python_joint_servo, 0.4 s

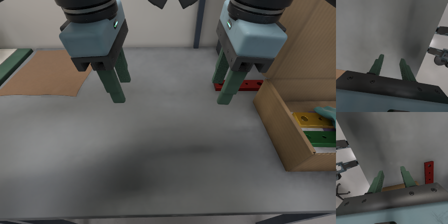R joints 143 32 -84 107 112 -96 -11, 448 -98 149, 0 7 -100, 100 -2 0, 46. L joints 149 30 -91 106 115 -91 -14, 451 86 149, 0 -7 -100, -100 2 -1, 45. Torso joints 313. Base. Head 0 50. Camera 221 0 349, 64 0 -77, 0 -100 0
right.servo_j([2.502, 0.552, -1.471, 1.867, 1.963, -1.677, -0.188])
right.gripper.move(0.046)
left.servo_j([2.593, 0.520, -1.584, 1.844, 2.010, -1.593, -0.252])
left.gripper.move(0.045)
torso.move(0.313)
base.move(0.000, 0.000, 0.000)
head.move(0.000, 0.872)

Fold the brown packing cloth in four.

right.servo_j([2.502, 0.553, -1.471, 1.868, 1.963, -1.677, -0.188])
left.servo_j([2.593, 0.519, -1.584, 1.844, 2.010, -1.593, -0.251])
base.move(0.009, 0.064, -0.003)
